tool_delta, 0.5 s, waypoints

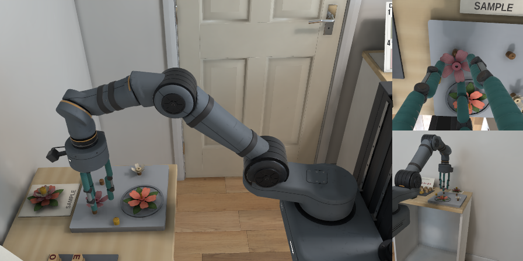R -288 797 765, 0 100 0, -72 0 70, 47. Base. Camera 871, -1 60 80, 100 2 0

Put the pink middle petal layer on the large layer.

R416457500500500466495 B500500500
